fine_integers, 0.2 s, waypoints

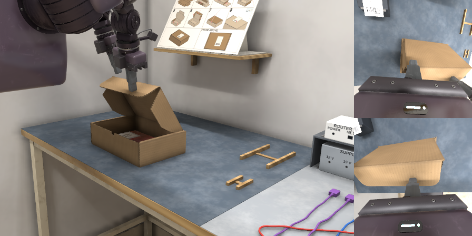R 424 -2 1035, 24 14 -96, -10 -98 -17, 0. L 510 169 1063, 22 -22 -95, -11 -97 20, 0. Base. Camera -328 -829 1239, 73 63 -26, 65 -76 2
42368,-209,103489,-29583,1807,-3414,0,50960,16877,106259,29074,-1213,3347,0,0,0,0

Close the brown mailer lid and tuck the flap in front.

42491,-378,103266,-29579,1809,-3443,36,51344,13365,104759,29127,-1302,2507,1,-1,10,1
